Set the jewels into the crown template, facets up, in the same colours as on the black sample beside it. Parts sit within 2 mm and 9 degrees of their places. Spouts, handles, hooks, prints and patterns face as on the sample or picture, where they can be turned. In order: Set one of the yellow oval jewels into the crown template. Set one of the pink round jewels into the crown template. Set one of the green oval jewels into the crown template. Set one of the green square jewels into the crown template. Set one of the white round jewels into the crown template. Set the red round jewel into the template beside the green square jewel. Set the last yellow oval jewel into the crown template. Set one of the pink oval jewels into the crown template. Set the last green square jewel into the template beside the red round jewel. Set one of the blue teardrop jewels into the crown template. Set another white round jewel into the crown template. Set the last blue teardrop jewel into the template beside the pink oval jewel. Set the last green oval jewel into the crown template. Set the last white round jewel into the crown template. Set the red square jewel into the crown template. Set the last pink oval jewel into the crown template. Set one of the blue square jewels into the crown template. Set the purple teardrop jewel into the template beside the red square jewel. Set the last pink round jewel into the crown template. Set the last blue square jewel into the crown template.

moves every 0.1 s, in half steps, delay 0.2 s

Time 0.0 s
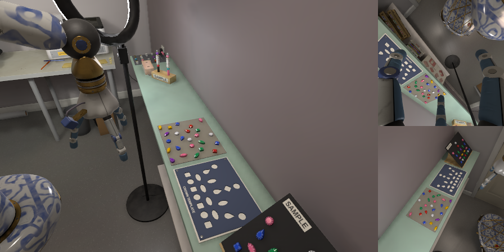C537 R448591362501600501432500573142t500418647i571541647m429541647e377507327

hold
B502500500
B509500500
B517500500
B526500500
B533500500
B539500500
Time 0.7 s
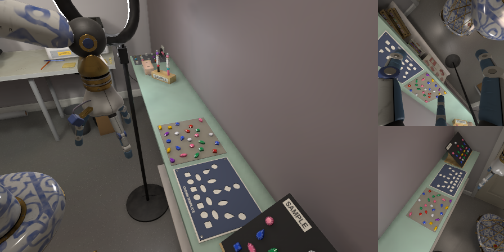C537 R452591366501600501432500573142t500418647i571541647m429541647e382507331

B543500500
B545500500
B545500500
B543500501
B540500501
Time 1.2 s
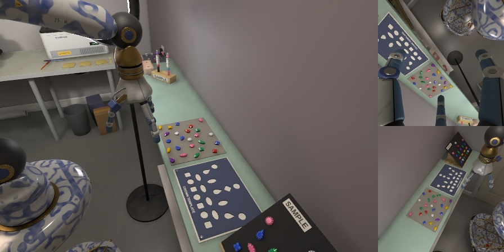C537 R469591381501600501432500573142t500418647i571541647m429541647e398507346

B535500500
B530500500
B522500500
B513500500
hold
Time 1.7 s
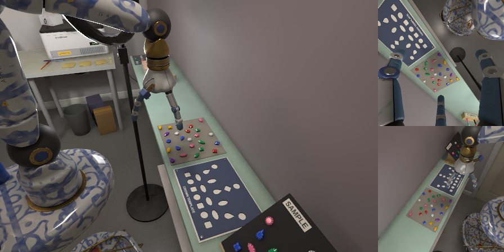C537 R482591394500600500432500573142t500418647i571541647m429541647e411507358

hold
hold
hold
hold
hold
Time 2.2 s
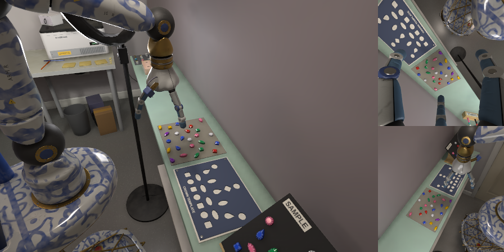C537 R483591394501600501432500573142t500418647i571541647m429541647e412507359

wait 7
R499504506t500501500i499500500m501500500
R498510514t500507500i494497500m506497500
R494516521t500512500i490494500m510494500
R493520527500502500500t500511500i491494500m509494500
R492522533t500508499i491495499m509495499
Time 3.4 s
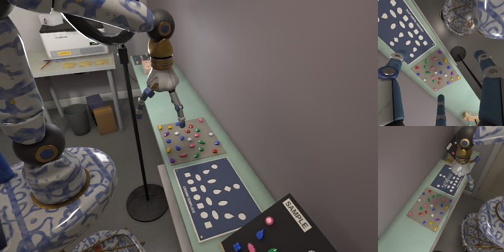C537 R482593397501600500432500573133t500426647i564537647m436537647e412508360

R492524535t500506500i491495500m509495500
R492526535t500505500i490495500m510495500
R492526535500502500500t500506500i490494500m510494500
R492526535t500507500i490494500m510494500
R492526535t500508500i490494500m510494500
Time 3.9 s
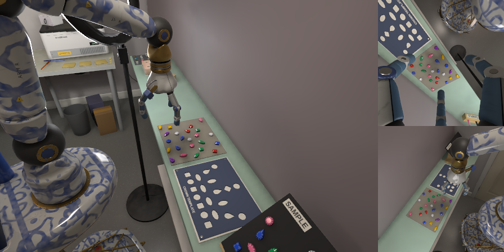C537 R480599406500600500433500574102t500437647i550529647m450529647e416508364

R492526533t500508500i490494498m510494498
R492526533500502500500t500508500i490494494m510494494
R492526533t500508500i490494489m510494489
R492526533t500509500i489494488m511494488
R493526531t500511494i490494492m510494492
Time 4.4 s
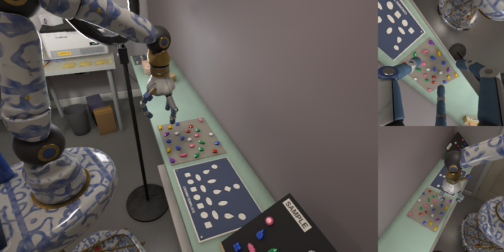C537 R478606415500600500434500575068t500450647i533519641m467519641e419509370

R492524533t500512489i491495496m509495496
R492526533502502500500t500512487
R493526531t500511492i495497500m505497500
R493526531500502500500t500509496i496497500m504497500
R495524532t500507499i496498500m504498500
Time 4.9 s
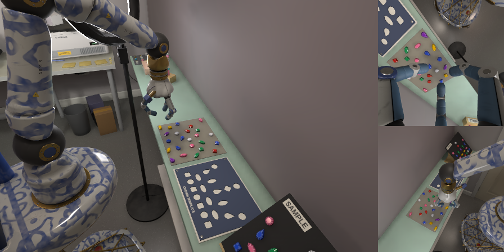C537 R476614424500600500434500575037t500469634i521512633m479512633e423511376

R493526531t500505500
R493526529t500504500
R493526529t500502500
R493526529500502500500t500504498i496497497m504497497
R495526530t500502500i500499500m500499500
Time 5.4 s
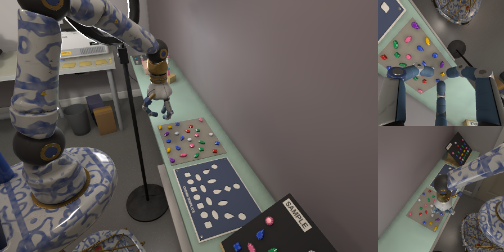C537 R474621432500600500435500576025t500477633i517510633m483510633e426514383

R495526528t500502499i498499499m502499499
R493526527t500504498i494497497m506497497
R493524527t500501501i501501501m499501501
R493526527500502500500
R494526525
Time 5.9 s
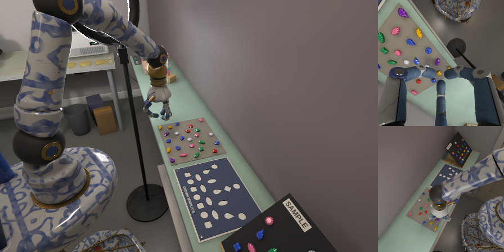C537 R472628440500600500435500576016t500482631i513507630m487507630e429517390

R494526523i502501501m498501501
R494526523
R496526524
R496526524502502498500
R496524522
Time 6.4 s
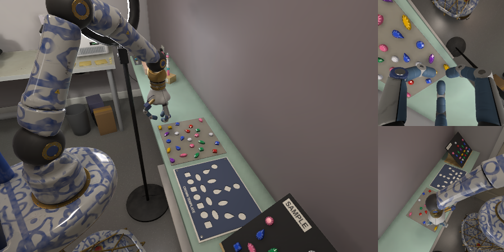C537 R470635446500600499436500577022t500480633i516509632m484509632e431521397

R495524519
R495524517500500500500
R496522513
R497514508
R499508504
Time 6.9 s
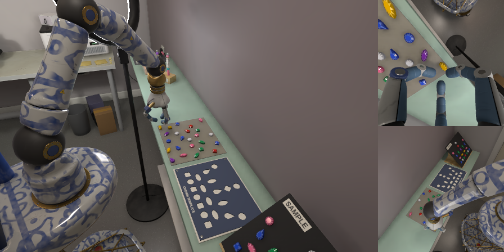C537 R469641451500600500437500578022t500480633i516509632m484509632e433525402

hold
R500502500
hold
hold
R502514500
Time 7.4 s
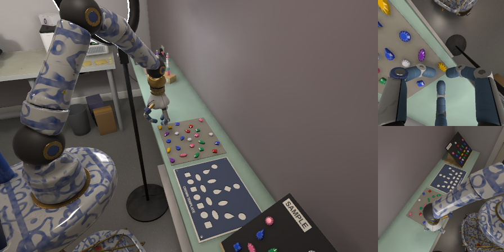C537 R469643452500600500437500578022t500480633i516509632m484509632e433526403

R502528502
R500534502
R500532502
R500524500
R500516500
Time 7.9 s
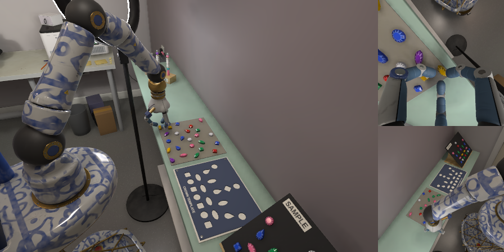C537 R469649452500600500437500578022t500480633i516509632m484509632e435529406

hold
hold
hold
Rt500506499i496498500m504498500
hold
Rt500505500i496497500m504497500
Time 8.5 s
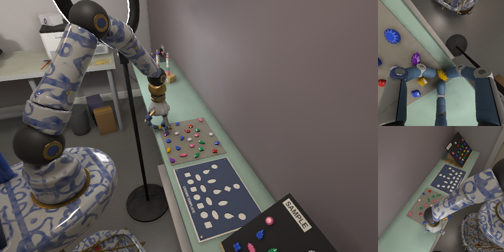C537 R469651452500600500437500578018t500484633i515509633m485509633e436530406

Rt500499500i499499500m501500500
Rt500501498i497498497m503498497
Rt500502497i495497496m505498496
Rt500503498
hold
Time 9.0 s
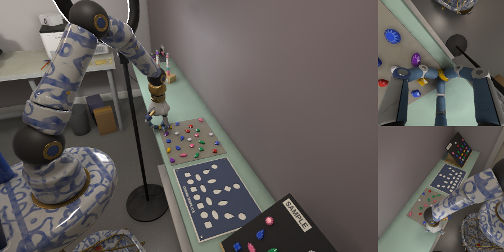C537 R469651452500600500437500578015t500485632i514508632m486507632e436530406

R500494500
R500484500
R506476491
R512476476
R524480455
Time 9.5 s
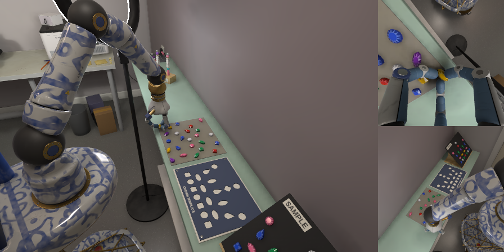C537 R470648451500600500437500578015t500485632i514508632m486507632e435528405

R536482435
R542486420e511480461
R545490412500498502500e513482460
R548494411
R550496407
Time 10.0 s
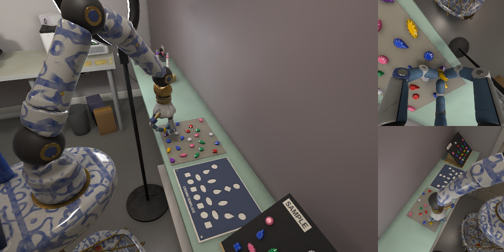C537 R479644434500600500437500577015t500485632i514508632m486507632e438523395

R550496407
R549496405498498500500m505500498
R550498407
R550500407
R550500407500498500500
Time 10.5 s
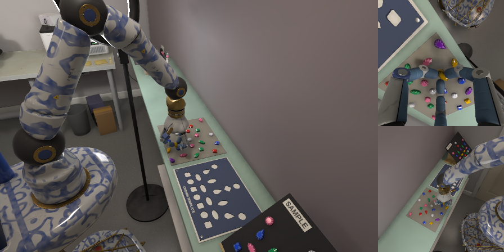C537 R492643409500600500436500576015t500485632i514508632m486507633e444521383

R548500407
R548502407
R550502407
R547502413
R542502420500498500500
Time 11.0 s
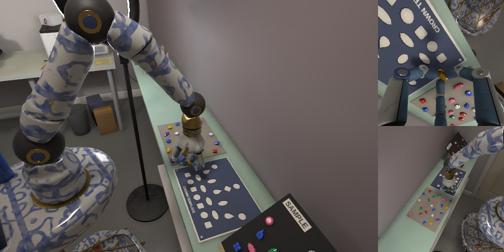C537 R506644385499600500435499576015t500485632i514508632m486507633e452522373

R533502437e519510481
R524502453
R514502476
R506500489498500498500
hold
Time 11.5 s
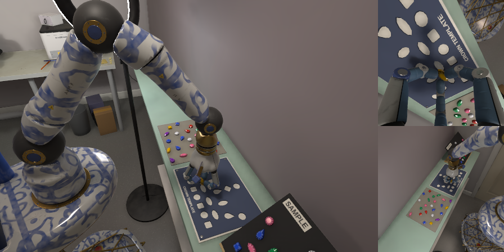C537 R514644369499600501434499575015t500485632i514508632m486507633e457525367

hold
hold
R502510498i496497497m506501497
R502520498
R504524499500498500500
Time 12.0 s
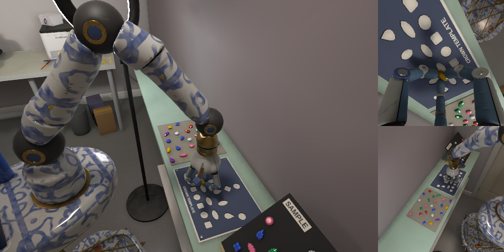C537 R514645369500600500434500575015t500485632i514508632m486507633e457525367

R502520498
R500516500
R500512500
R500508500
R500506500
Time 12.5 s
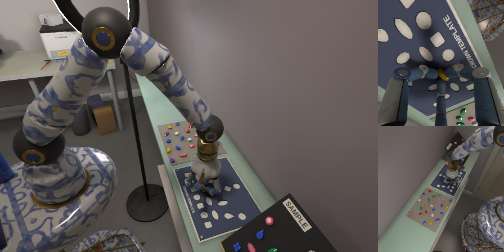C537 R515650369500600500433500575015t500485632i515508633m487508632e460527367

Rt500502499
Rm505500498
hold
hold
Rt500501500i497499499m502500499
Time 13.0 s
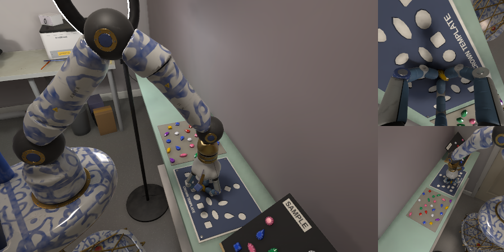C537 R515651369500600500433500575015t500485632i515508632m487507632e460528367

Rt500500499i499500500m501500500
Rt500499500i501501500m499501500
Rt500498500i502501500m498501500
Rt500497500i503502500m498502500
Rm498502500
hold
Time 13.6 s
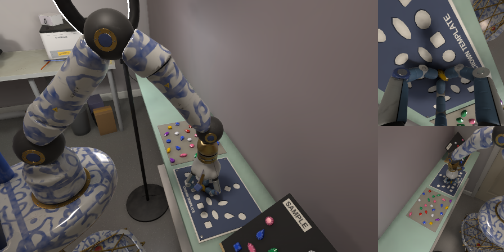C537 R515651369500600500433500575018t500484632i516508632m486508632e460528367

Rm498501500
R500494500
R500482500m500500501
R499476508
R496476524500502500500t500499501i499500501m500500501
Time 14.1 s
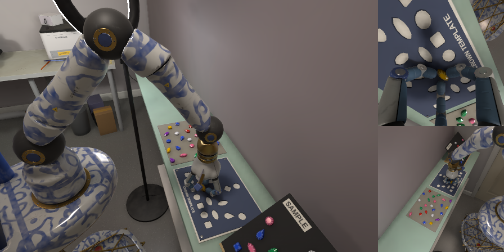C537 R515650369500600500433500575022t500482632i517510632m483509632e460527367

R492482545500504500500
R489486565500506500500
R486490579500508500500
R485492589500510500500
R482494592500508500500
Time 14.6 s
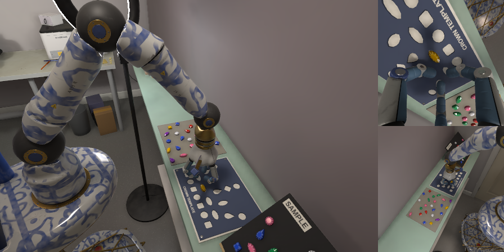C537 R512645384500600500437500578022t500481633i517510633m484509633e455525373

R482496594500508500500
R484500593500508500500
R484502595502510500500
R485504589502508500500
R484506580500508500500
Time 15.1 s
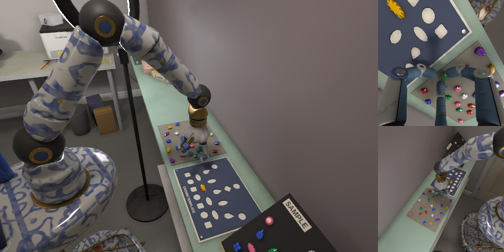C537 R508644407500600500443500582022t500481633i517510633m484509633e452526385

R489506565500506500500
R492506545
R496506526502502500500
R498502510
hold
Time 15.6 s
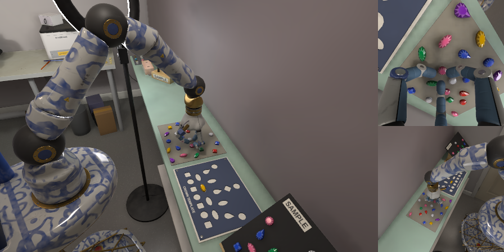C537 R505646422500600500447500585022t500481633i517510633m484509633e452530392

hold
R500500500
R500506500
R500514500
R500520498
R500520500e502510513
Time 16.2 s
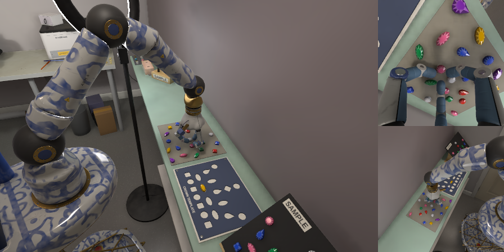C537 R505647422500600500447500585022t500481633i517510633m484509633e452530393

R498518500e502508513
R498512500e503506507
R500506500e502504500
R502502500e500502500
hold
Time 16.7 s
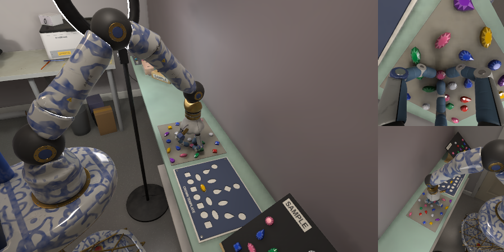C537 R505651422500600500447500585022t500481633i517510633m484509633e453532394

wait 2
Rt500505500i495497500m505497500
hold
Rt500505500i495497500m505497500
Rt500500499i498499498m502499498
Rt500502498i495497496m505497496
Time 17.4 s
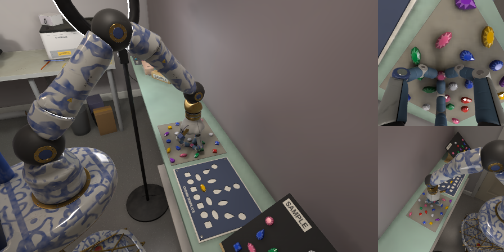C537 R505651422500600500447500585016t500484633i514508634m486508634e453532395

Rt500502498i495497496
Ri496498497
hold
R500496500
R498486500t500503498m503498498
R503478494500506500500
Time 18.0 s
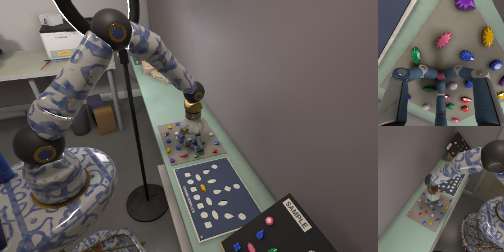C537 R505651422500600500447500585014t500484632i513508632m487507632e453532394

R511474484500516500500
R523474472500530500500
R531480459500544500500i497497498
R537486450500554500500
R542490442498560500500
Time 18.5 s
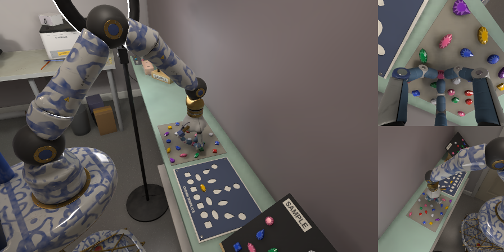C537 R508645418500600500461500592014t500484632i513508632m487507632e452530392

R545494439498562500500
R545498439500562500500
R542500442500560498500
R537502448500554498500
R529502458498544500500
